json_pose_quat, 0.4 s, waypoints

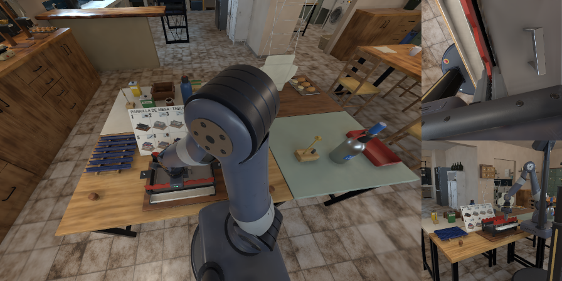R 274 248 168, 0 3 -100, 100 0 0, 5. Base. Head -8 52. Camera 15 144 793, 61 -9 -79, -14 -99 0
{"arm": {"position": [0.274, 0.248, 0.168], "rotation": [0.011, -0.707, -0.707, -0.014], "gripper": 0.005}, "base": [0.000, 0.000, 0.000], "head": [-0.139, 0.908]}

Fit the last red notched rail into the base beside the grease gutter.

{"arm": {"position": [0.274, 0.245, 0.163], "rotation": [0.002, -0.707, -0.707, -0.003], "gripper": 0.000}, "head": [-0.139, 0.910]}
